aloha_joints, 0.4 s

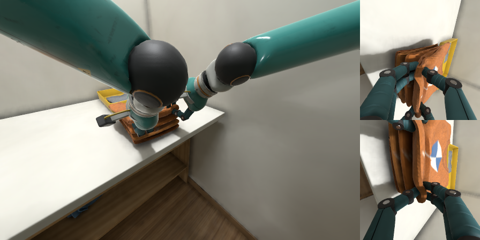R joints 70 62 -80 113 24 -44 76, 555 -138 887, 70 32 -64, 61 20 77, 2, tips 0 -8 142, 12 10 146, -12 11 145. L joints 102 18 -106 97 -137 84 133, 519 -18 886, 76 17 -63, 60 21 77, 2, tips 0 10 144, 12 -9 145, -12 -10 145. Torso joints 481. Base. Head -20 30. Camera 193 -31 1060, 81 -29 -50, -34 -94 0
[1.784, 0.308, -1.854, 1.686, -2.394, 1.458, 2.314, 0.02, 0.000, 0.010, 0.144, 0.012, -0.009, 0.145, -0.012, -0.010, 0.145, 1.218, 1.086, -1.392, 1.969, 0.420, -0.760, 1.325, 0.01, 0.000, -0.008, 0.142, 0.012, 0.010, 0.146, -0.012, 0.011, 0.145, 0.481, 0.000, 0.000, 0.000, -0.348, 0.524]

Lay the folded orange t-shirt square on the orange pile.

[1.788, 0.312, -1.850, 1.691, -2.390, 1.461, 2.311, 0.10, 0.000, 0.017, 0.145, 0.012, -0.016, 0.146, -0.012, -0.016, 0.146, 1.222, 1.090, -1.390, 1.976, 0.427, -0.765, 1.324, 0.10, 0.000, -0.017, 0.145, 0.012, 0.017, 0.146, -0.012, 0.017, 0.146, 0.481, 0.000, 0.000, 0.000, -0.347, 0.524]
